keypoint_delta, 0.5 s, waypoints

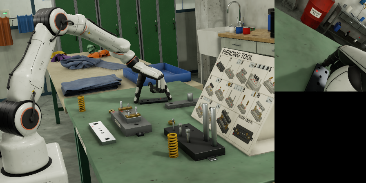R 38 451 1642, 1 100 0, 100 -1 3, 99, tips 21 -16 175, 21 147 177, 9 62 105, -14 57 94, -30 55 84. Base. Camera 469, -2 24 97, 100 9 0

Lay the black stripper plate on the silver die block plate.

R500500500523500501477500499t500511502i500495502m501499500r500500500l500499499 B500500500
